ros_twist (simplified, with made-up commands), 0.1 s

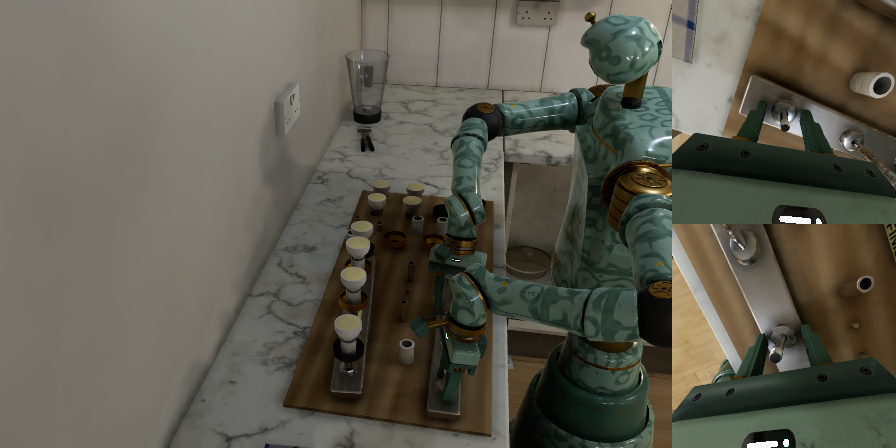R 375 221 955, 5 29 -96, 99 -17 0, 47. L 372 453 954, 16 3 -99, 20 -98 0, 48. Base. Camera 373 1375 1821, 18 -84 -51, -98 -20 -1

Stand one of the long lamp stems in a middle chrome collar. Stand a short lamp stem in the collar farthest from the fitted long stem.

right_twist: {linear: {x: 0.002, y: 0.002, z: 0.067}, angular: {x: -0.01, y: 0.00, z: -0.04}}
right_gripper: {position: 0.047}
left_twist: {linear: {x: 0.002, y: 0.001, z: 0.062}, angular: {x: 0.00, y: 0.00, z: 0.00}}
left_gripper: {position: 0.048}
cmd_vel: {linear: {x: 0.000, y: 0.000}, angular: {z: 0.00}}
